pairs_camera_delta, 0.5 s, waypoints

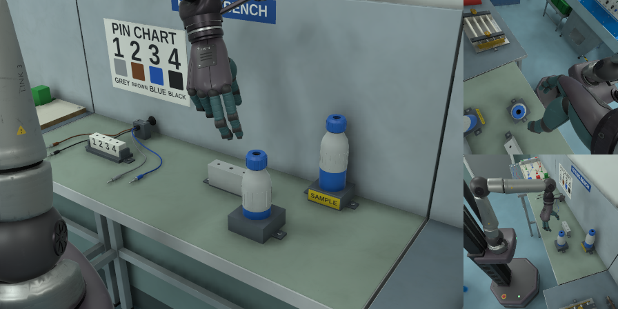R 6 -69 886, 30 70 64, -8 69 -72, 76, tips 15 1 124, 24 92 125, 6 92 125, -10 41 66, -21 39 60. Base. Camera 604, -3 -89 -45

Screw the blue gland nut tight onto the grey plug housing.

done
